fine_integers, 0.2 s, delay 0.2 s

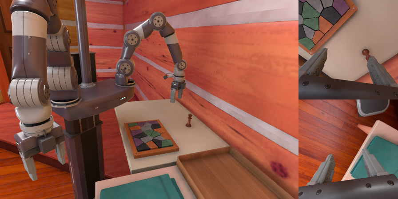R 307 -382 251, -1 0 -100, 1 100 0, 65. L 312 397 232, 0 0 -100, -1 100 0, 94. Base. Camera 731 -504 614, -53 76 -38, 80 59 5
30688,-38155,25123,-137,-31326,-32,6500,31232,39732,23170,-196,31409,-15,9400,0,0,0

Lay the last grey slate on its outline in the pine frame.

30710,-38177,25131,-137,-31341,-19,6500,31244,40076,23338,99,31426,70,9400,-15,2,-2
